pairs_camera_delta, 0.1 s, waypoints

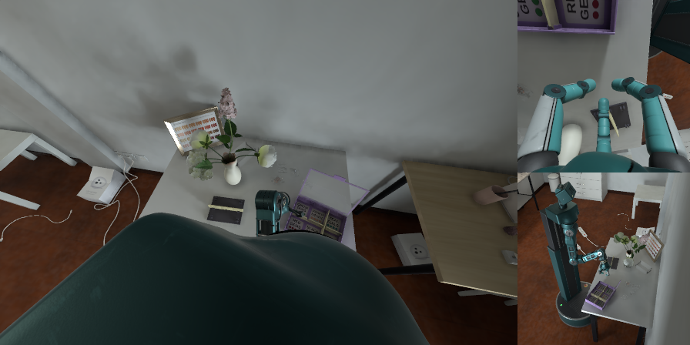R 54 179 741, -13 54 83, -81 43 -40, 29, tips 0 -23 152, 20 12 152, -20 11 152. Base. Head 38 58. Camera 809, 0 -53 -85

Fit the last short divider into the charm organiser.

position x=-111 y=-23 z=+16 rotation rx=+5.7 ry=-18.4 rz=-23.1 thumb thumb_x=+0 thumb_y=+0 thumb_z=+0 index index_x=+0 index_y=+0 index_z=+0 middle middle_x=+0 middle_y=+0 middle_z=+0 | base forward=+0 left=+0 turn_left=+0.0 | head pan=-0.3 tilt=-0.1
